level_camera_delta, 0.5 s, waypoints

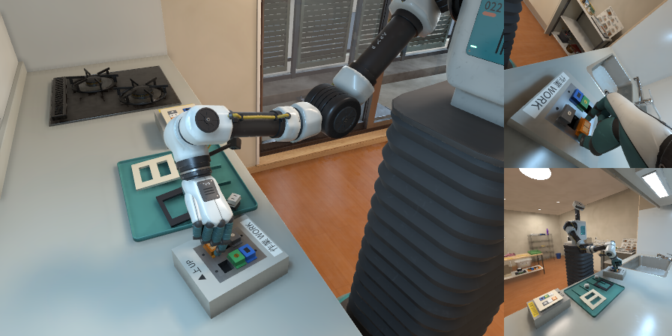R -78 550 526, -13 98 -12, 58 -2 -81, 13, tips 14 27 124, 15 66 126, 7 45 63, -10 43 56, -22 42 51. Base. Camera 616, 0 57 82, 100 0 0

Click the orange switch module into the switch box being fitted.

R500499500500500500508t500494500i500507500m500499502r500500501l500500501 B500500500
